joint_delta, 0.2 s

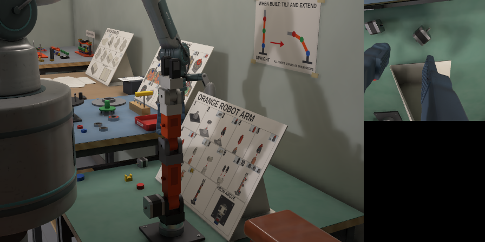R joints -26 64 86 -12 35 148, 574 237 120, -1 -14 -99, 93 -37 4, 53. Torso joints 300. Base. Camera -67 -1065 567, 43 86 -27, 89 -45 0

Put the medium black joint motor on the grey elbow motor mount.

R514520485534476545500 B500500500
